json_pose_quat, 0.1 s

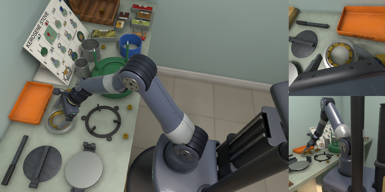R 643 -95 65, 57 32 -75, 49 -87 0, 106. Base. Camera 276 355 1035, -1 -54 -84, -99 -12 9
{"arm": {"position": [0.643, -0.095, 0.065], "rotation": [0.089, -0.906, -0.234, -0.340], "gripper": 0.106}, "base": [0.000, 0.000, 0.000]}

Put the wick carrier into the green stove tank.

{"arm": {"position": [0.644, -0.096, 0.052], "rotation": [0.085, -0.907, -0.236, -0.339], "gripper": 0.098}}
